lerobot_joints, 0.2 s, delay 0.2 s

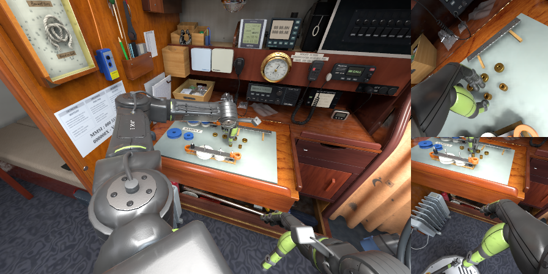R joints 24 -6 -44 119 -146 100 -145, 282 141 63, -42 30 -86, 73 67 -12, 96, tips 15 -12 123, 21 106 124, 4 106 125, -13 107 122, -28 104 102. L joints 82 83 -93 101 51 -65 72, 465 521 49, 0 0 -100, -74 -67 0, 25, tips 15 -27 124, 24 -67 125, 6 -67 125, -10 -40 66, -21 -39 59. Torso joints 351. Base. Head 59 38. Camera 65 78 532, 40 67 -62, 86 -51 0
{"right_j1.pos": 23.5, "right_j2.pos": -6.3, "right_j3.pos": -44.2, "right_j4.pos": 119.3, "right_j5.pos": -146.4, "right_j6.pos": 100.3, "right_j7.pos": -145.1, "right_grip.pos": 100, "right_thumb_x.pos": 15.0, "right_thumb_y.pos": -12.0, "right_thumb_z.pos": 123.1, "right_index_x.pos": 21.1, "right_index_y.pos": 105.7, "right_index_z.pos": 124.2, "right_middle_x.pos": 4.0, "right_middle_y.pos": 106.3, "right_middle_z.pos": 125.3, "right_ring_x.pos": -12.5, "right_ring_y.pos": 106.7, "right_ring_z.pos": 121.6, "right_little_x.pos": -28.1, "right_little_y.pos": 104.4, "right_little_z.pos": 102.2, "left_j1.pos": 82.2, "left_j2.pos": 82.8, "left_j3.pos": -92.9, "left_j4.pos": 101.2, "left_j5.pos": 51.3, "left_j6.pos": -64.7, "left_j7.pos": 72.1, "left_grip.pos": 26, "left_thumb_x.pos": 15.2, "left_thumb_y.pos": -27.1, "left_thumb_z.pos": 124.0, "left_index_x.pos": 23.5, "left_index_y.pos": -66.8, "left_index_z.pos": 125.0, "left_middle_x.pos": 6.2, "left_middle_y.pos": -67.3, "left_middle_z.pos": 124.7, "left_ring_x.pos": -10.2, "left_ring_y.pos": -40.1, "left_ring_z.pos": 65.6, "left_little_x.pos": -21.2, "left_little_y.pos": -39.0, "left_little_z.pos": 59.3, "t1.pos": 351.1, "forward.pos": 0.0, "left.pos": 0.0, "turn_left.pos": 0.0, "pan.pos": 59.4, "tilt.pos": 38.5}

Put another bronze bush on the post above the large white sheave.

{"right_j1.pos": 23.5, "right_j2.pos": -6.3, "right_j3.pos": -44.2, "right_j4.pos": 119.3, "right_j5.pos": -146.4, "right_j6.pos": 100.3, "right_j7.pos": -145.1, "right_grip.pos": 100, "right_thumb_x.pos": 14.9, "right_thumb_y.pos": -12.0, "right_thumb_z.pos": 123.1, "right_index_x.pos": 21.1, "right_index_y.pos": 105.6, "right_index_z.pos": 124.2, "right_middle_x.pos": 3.9, "right_middle_y.pos": 106.3, "right_middle_z.pos": 125.3, "right_ring_x.pos": -12.6, "right_ring_y.pos": 106.7, "right_ring_z.pos": 121.6, "right_little_x.pos": -28.2, "right_little_y.pos": 104.3, "right_little_z.pos": 102.2, "left_j1.pos": 81.6, "left_j2.pos": 83.0, "left_j3.pos": -93.1, "left_j4.pos": 101.1, "left_j5.pos": 50.8, "left_j6.pos": -63.6, "left_j7.pos": 72.2, "left_grip.pos": 26, "left_thumb_x.pos": 14.9, "left_thumb_y.pos": -26.9, "left_thumb_z.pos": 124.5, "left_index_x.pos": 23.5, "left_index_y.pos": -67.1, "left_index_z.pos": 125.5, "left_middle_x.pos": 6.1, "left_middle_y.pos": -66.7, "left_middle_z.pos": 125.6, "left_ring_x.pos": -10.1, "left_ring_y.pos": -40.0, "left_ring_z.pos": 66.3, "left_little_x.pos": -21.3, "left_little_y.pos": -39.3, "left_little_z.pos": 59.8, "t1.pos": 351.1, "forward.pos": 0.1, "left.pos": -0.1, "turn_left.pos": 0.0, "pan.pos": 59.4, "tilt.pos": 38.5}
